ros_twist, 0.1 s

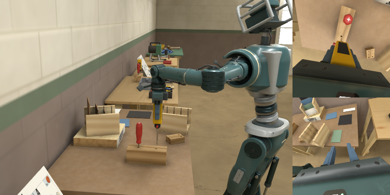R 520 -308 243, 52 64 -57, 77 -64 -1, 36. L 304 497 239, 0 0 -100, 59 -81 0, 42. Base. Camera -550 1544 680, 64 -72 -25, -75 -67 1

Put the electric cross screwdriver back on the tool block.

right_twist: {linear: {x: 0.000, y: 0.000, z: 0.000}, angular: {x: 0.00, y: 0.00, z: 0.00}}
right_gripper: {position: 0.036}
left_twist: {linear: {x: 0.013, y: 0.005, z: -0.045}, angular: {x: 0.00, y: 0.00, z: 0.00}}
left_gripper: {position: 0.032}
cmd_vel: {linear: {x: 0.000, y: 0.000}, angular: {z: 0.00}}
